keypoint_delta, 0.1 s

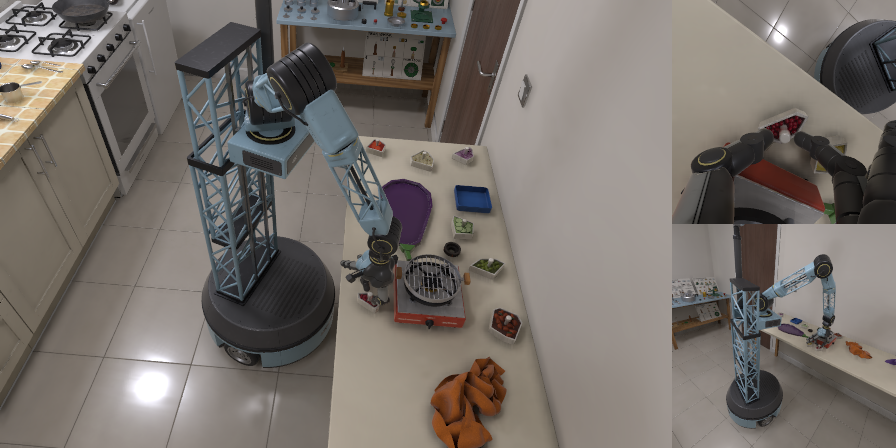R 166 1210 866, -3 100 5, -46 -6 89, 26, tips 0 -26 176, 30 125 157, 0 24 178, -30 124 158. Base. Camera 1278, 3 72 69, 100 -5 0

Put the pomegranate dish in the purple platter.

R500505502501500493497500501t500500500i500500500m500500500r500501499 B500500500
